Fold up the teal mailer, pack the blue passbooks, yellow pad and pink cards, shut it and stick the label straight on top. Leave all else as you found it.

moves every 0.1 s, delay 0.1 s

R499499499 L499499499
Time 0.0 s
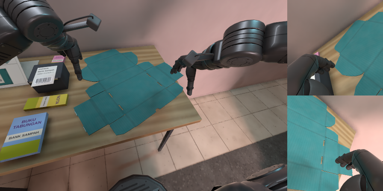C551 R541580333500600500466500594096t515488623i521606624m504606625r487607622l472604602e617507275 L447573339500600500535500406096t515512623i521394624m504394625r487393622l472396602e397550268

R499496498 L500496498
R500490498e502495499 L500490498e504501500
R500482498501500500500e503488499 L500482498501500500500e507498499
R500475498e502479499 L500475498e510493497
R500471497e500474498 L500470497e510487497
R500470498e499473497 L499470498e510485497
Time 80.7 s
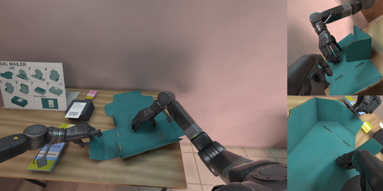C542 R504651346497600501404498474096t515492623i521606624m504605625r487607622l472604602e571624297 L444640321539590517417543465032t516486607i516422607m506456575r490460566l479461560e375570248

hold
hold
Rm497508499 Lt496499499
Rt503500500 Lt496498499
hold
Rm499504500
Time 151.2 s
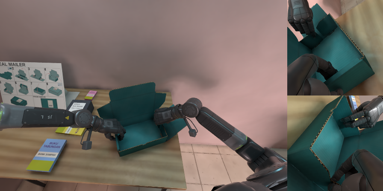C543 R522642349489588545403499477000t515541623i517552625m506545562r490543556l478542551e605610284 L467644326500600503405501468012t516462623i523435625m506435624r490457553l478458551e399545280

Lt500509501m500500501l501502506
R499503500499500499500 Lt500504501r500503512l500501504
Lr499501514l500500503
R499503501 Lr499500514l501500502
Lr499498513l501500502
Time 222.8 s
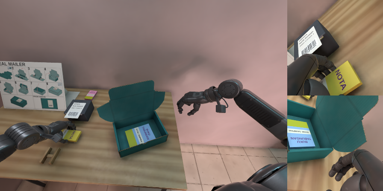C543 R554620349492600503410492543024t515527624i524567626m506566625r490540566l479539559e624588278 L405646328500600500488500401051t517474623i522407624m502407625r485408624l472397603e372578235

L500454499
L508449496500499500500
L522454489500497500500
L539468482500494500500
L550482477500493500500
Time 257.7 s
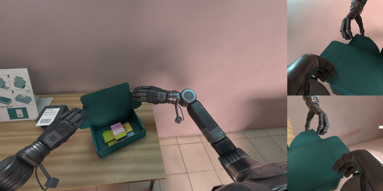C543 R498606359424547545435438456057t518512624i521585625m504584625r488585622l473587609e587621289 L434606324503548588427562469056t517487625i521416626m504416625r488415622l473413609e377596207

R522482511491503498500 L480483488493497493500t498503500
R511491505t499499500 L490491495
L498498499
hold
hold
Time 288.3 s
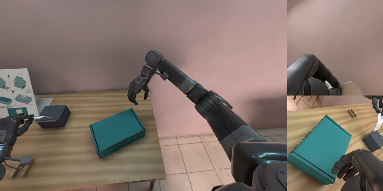C543 R498614364509599505414511450040t515519624i521575625m504574625r488575621l472577609e567586328 L382608331488547588506588454000t515459623i517450625m506455562r490458556l478458551e368567214

L566496506500492500500e505514536
L566500505500491500500e509520545
L567501505500491500500e515524553
L567501504499491500500e521528556
L566499505500492501500e529530558
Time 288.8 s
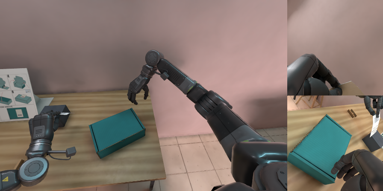C543 R498614364509599505414511450040t515519624i521575625m504574625r488575621l472577609e567586328 L412607333477547585513588455000t515459623i517450625m506455562r490458556l478458551e371573231

L566500505500492501500e537533559
L566500505500491500500e545534558
L566500505500491500500
L566500505500491500500e559542542
L567500505501492500500e566551529
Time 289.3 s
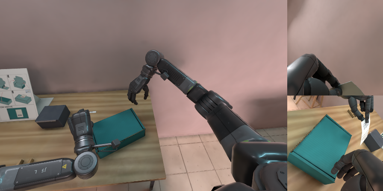C543 R498614364509599505414510450040t515519624i521575625m504574625r488575621l472577609e567586327 L442608336465547581519588457000t515459623i517450625m506455562r490458556l478458551e388588258

L563502504500492500500e569554516
L550510503500493500500e560548502
L534518502e546539492
L517516500501498500500e525524490
hold
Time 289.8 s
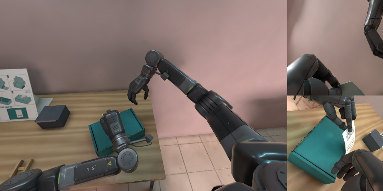C543 R497614364509599505414510450040t515519624i521575625m504574625r488575621l472577609e566586327 L466612338456548576523588459000t515459623i517450625m506455562r490458556l478458551e417611265

hold
Lt504484494i504522490r500499500
hold
hold
L499499499t504482493i504520491
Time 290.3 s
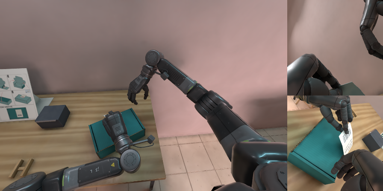C543 R497614364509599505414510450040t515519624i521575625m504574625r488575621l472577609e566586327 L467613338456547576523588459000t515460624i517451625m506455562r490457556l478458551e419613264

L498500498
hold
L498499498
hold
hold
hold
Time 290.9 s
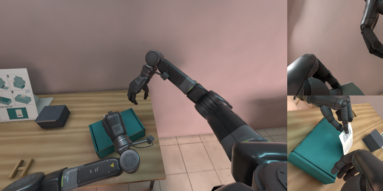C543 R497614364509599505414510450040t515519624i521575625m504574625r488575621l472577609e566586327 L466613338456547576523588459000t515460624i517451625m506455562r490457556l478458551e419613264

L504505492e505509492
R497500497 L508511485e509517483
R485504490 L510515481e512522477
R471509481 L508514483e511521477
R461513475 L506516486e511520476
R460514475 L505517488e511518477
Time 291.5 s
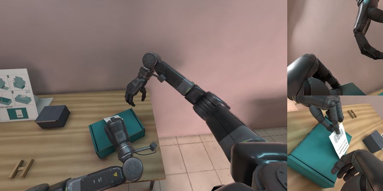C543 R492616361509599505414510450040t515519624i521575625m504574625r488575621l472577609e564588327 L470618333456547576523588459000t515460624i517451625m506455562r490457556l478458551e422621257

R461514475 L505517489e509513482
R464514477 L505517490
R468513480500500500500 L504517492
R474513484 L503516493
R485509490 L501510496t505481492i504519491
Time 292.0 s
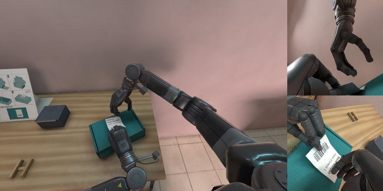C543 R475623350509599505414511450040t515519624i521575625m504574625r488575621l472577609e554593326 L472627328456547576523588459000t515460624i517451625m506455562r490457556l478458551e427626249

R494504495
hold
hold
R500498499 L500499499
hold
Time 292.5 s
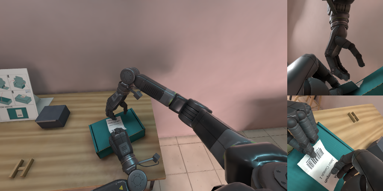C543 R471626347509599505414511450040t515519624i521575625m504574625r488575621l472577609e551594325 L473630327456547576523588459000t515460623i517450625m506455562r490457556l478458551e427627248

R499498499
R499498499
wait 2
L501498499500498500500
L502497499500495500500e513504498
L504498499500494500500e518506495
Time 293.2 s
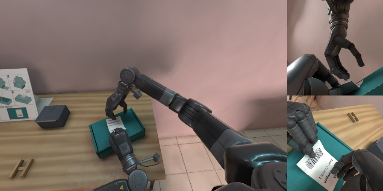C543 R471626347509599505414511450040t515519624i521575625m504574625r488575621l472577609e551594325 L473630327455547576524588460000t515460623i517450625m506455562r490457556l478458551e428627248

L504500499500494500500e518507494
Le511504496
hold
hold
hold
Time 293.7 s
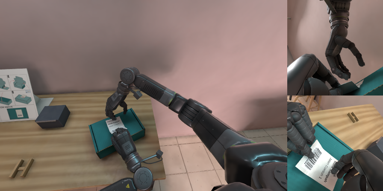C543 R471626348509599505414511450040t515519624i521575625m504574625r488575621l472577609e551594325 L474630327450547573527588461000t515460623i517450625m506455562r490457556l478458551e434630246

R497507497
R495513496
R495516496
R498512498
R500511499
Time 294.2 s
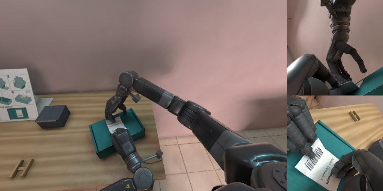C543 R470630347509599505414511450040t515519624i521575625m504574625r488575621l472577609e550596324 L474630327450547573527588461000t515460623i517450625m506455562r490457556l478458551e434630246

R500509499
R500507500
hold
L500500500
R501506500m500502501
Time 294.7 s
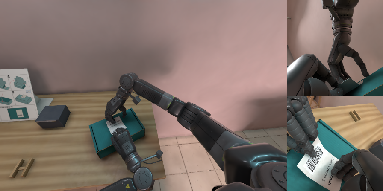C543 R469632347508600505414509450038t515519624i521573625m504573624r488575621l472577609e550597324 L474630328450547573527588461000t516460623i517450625m506455562r490457556l478458551e434630247

Rm501503501
Ri499503501 Lt502491497i502511496
Lt501500500i500501500
Rm500504502 Lt500501500i500499500
Ri500504501 Lt500502500i500498500
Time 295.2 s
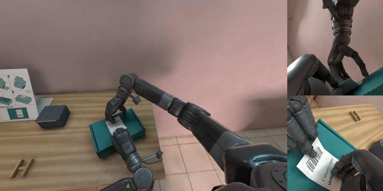C543 R469632347508600505414509450038t515519624i521573625m504573625r488575621l472577609e550597324 L474630328450547573527588461000t516461624i517450625m506455562r490457556l478458551e434630247

hold
Ri500505501m500504502 Lt500502500i499495501
Lt500508500i498488499m500501504r500502503l500502503
Lt500510500i498485499m500501506r500503504l500501503
Ri500505501m499504502 Lt500510500i498488499m500500506r500502506l501502506
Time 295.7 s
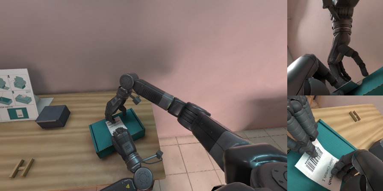C543 R469632347508600505414509450039t515519624i521573625m504574625r488575621l472577609e550597324 L474630328450547573527588461001t515467624i516445625m506456565r490458558l478459552e434630247

Ri500506501m499505502 Lt500507500i499495500m500500503l501500503
Lt500505500i500500501m500500502l500500503
Lm500500502r500500502l500500502
Lt500504501m500500502r500500502
Ri500506501 Lm500500502r500500502
Ri500507501 Lt500503501m500500502r500500502l501500501
Rm499505502 Lt500503501m500500502
Lm500500502
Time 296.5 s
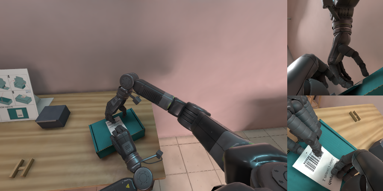C543 R469632347508600505414509450039t515519624i521573625m504574625r488575621l472577609e550597324 L474630328450547573527588461011t515473624i515437625m507456571r490460565l478460558e433630247

Rm499505502 Lt500503501m500500502l500501501
hold
Ri501507501 L499500499t500503501
L501500497
Ri501508501 L502500495
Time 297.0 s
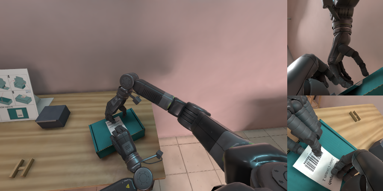C543 R469632347508600505414509450039t515519624i521573625m504574625r488575621l472577609e550597324 L474630328450547573527588461010t515473624i515437625m507457574r490460566l478461560e433630247

Rm499505502 L504500493e505504493
L505499491t499503501e506506490
Ri500508501 L506499489e508507487
Rm500505502 L507499488e507506488
Rm500505502 L506499488
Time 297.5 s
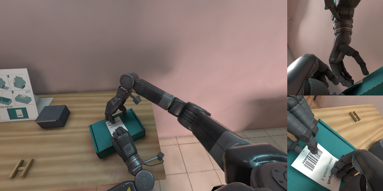C543 R469632346508600505414509450041t515519624i522576626m504575625r488575621l472577609e550597324 L475630325450547573526588461009t516471625i515437625m507456574r490460566l478461560e435631243

L501496491t499504500
L495490490
Ri499504500 L486483488499501499500t500500499
L472480488495505498500t500496499
L459480490490509497500t501494499e449491486
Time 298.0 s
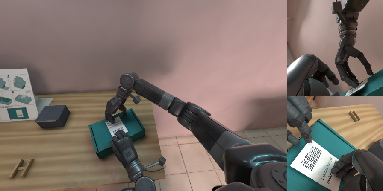C543 R469632347507600505414509450041t515519624i522576626m503575626r488575621l472577609e550597324 L475627320451548573527588461013t515475625i515437625m507456574r490460566l478461560e434632240

Ri499503500 L448480492486513496500t500495500e434482483
Ri499502500m501504501 L443481494484515494500e426473480
L441481494483516494500e422462476
L442481494483516494500e422450474
Ri500502501 L443481494483516494500e423437470
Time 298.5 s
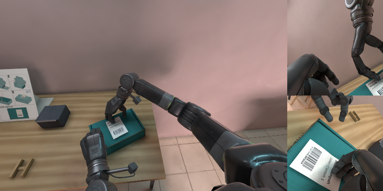C543 R469632347507600505414509450041t515519624i521576625m504574625r488575621l472577609e550597324 L453618316470567568522574437007t515469625i515437625m507456574r490460566l478461560e404623231

Ri500501501 L443482494483517494500e427423464
L443483494483517494500e436411456
Rm500504502 L450485495485514494500
L469489497490508496500
hold
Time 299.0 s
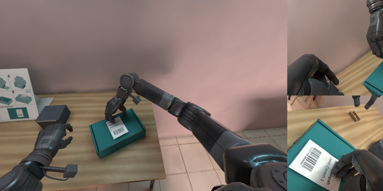C543 R469632347508600505414509450040t515519624i521575626m504574625r488575621l472577609e551597324 L427611312493585553509553416007t515469625i515437625m507456574r490460566l478461560e373587214

hold
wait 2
Ri500502500
hold
L501501502
hold
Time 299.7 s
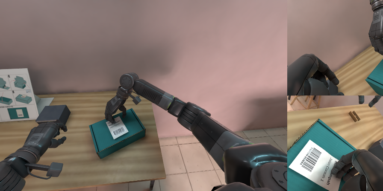C543 R469632347508600505414509450040t515519624i521575625m504574625r488575621l472577609e551597324 L424610311496587550507550414007t515469625i515437625m507456574r490460566l478461560e371582211

Rm499505501 L502501502
hold
L501500501
hold
R502501501i500501501
R502492501
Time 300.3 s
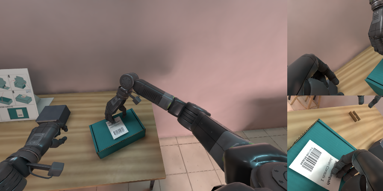C543 R469632347508600505414509450040t515519624i521575625m504575625r488575621l472577609e551597324 L425610312496587550507550414007t515469625i515437625m507456574r490460566l478461560e371583211

R505487494
R510487484i500499499m500500501
R514496479m501497499
R512504481m501496499
R507510489
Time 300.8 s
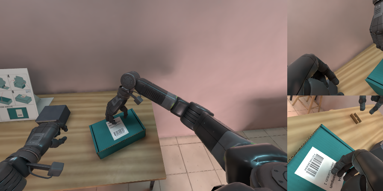C543 R472628342509599505414511450042t515519624i521575625m504578626r488575621l472577609e555597323 L425610312496587550507550414007t515469625i515437625m507456574r490460566l478461560e372583211

R503514495
R502512499i500499500
hold
R502499500
R502490500
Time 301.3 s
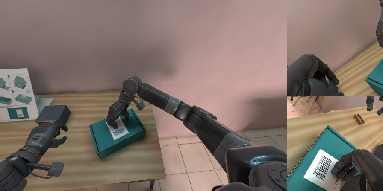C543 R474632339508599505414510450039t515519624i521574625m504573625r488575621l472577609e557600322 L425610312496587550507550414007t515469625i515437625m507456574r490460566l478461560e372583211

R506486494i501501501m499501501
R511487484
R513497478
R511504481
R507510490m501500499
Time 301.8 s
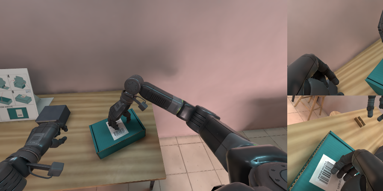C543 R477629335509599505414511450041t515519624i521575626m503575626r488575621l472577609e560600321 L425610312496587550507550414007t515469625i515437625m507456574r490460566l478461560e372583211

R503514496
R501512499
hold
R502495501i499501500
R504481502
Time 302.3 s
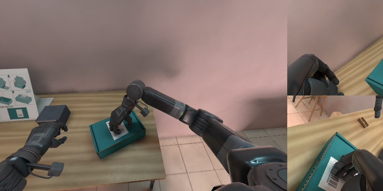C543 R478632332509599505414510450040t515519624i521573625m504575625r488575621l472577609e562602320 L425610312496587550507550414007t515469625i515437625m507456574r490460566l478461560e372583211

R514470509
R529468519
R543473528
R551479532
R554482535
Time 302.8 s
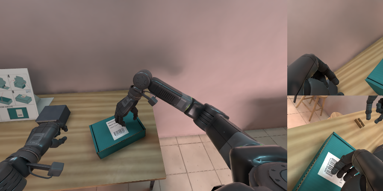C543 R487622338509599505414511450040t515519624i521575626m504575625r488575621l472577609e568597322 L425610312496587550507550414007t515469625i515437625m507456574r490460566l478461560e372583211

R555482536
R553482535
R553482534
R541486527
R523492514
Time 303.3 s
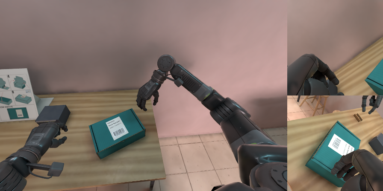C543 R512613355509599505414510450040t515519624i521575626m504575625r488575621l472577609e582589322 L425610312496587550507550414007t515469625i515437625m507456574r490460566l478461560e371583211

R506498503
hold
hold
hold
hold
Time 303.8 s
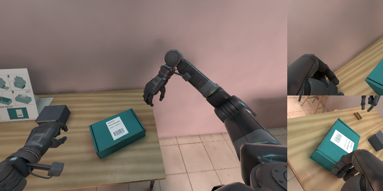C543 R518611359509599505414511450040t515519624i521575626m504575625r488575621l472577609e584587322 L425610312496587550507550414007t515469625i515437625m507456574r490460566l478461560e371583211

R500500500
hold
R500500500
hold
hold
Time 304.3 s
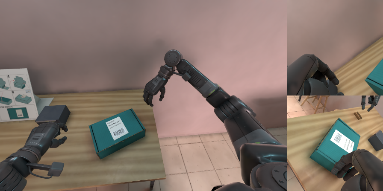C543 R517612359509599505414511450040t515519624i521575626m504575625r488575621l472577609e584587322 L425610312496587550507550414007t515469625i515437625m507456574r490460566l478461560e371583211

hold
hold
hold
hold
hold
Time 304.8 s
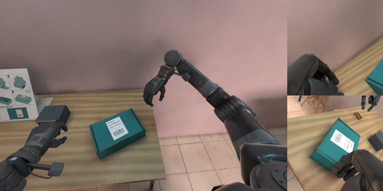C543 R517612359509599505414511450040t515519624i521575626m504575625r488575621l472577609e584587322 L425610312496587550507550414007t515469625i515437625m507456574r490460566l478461560e371583211

done
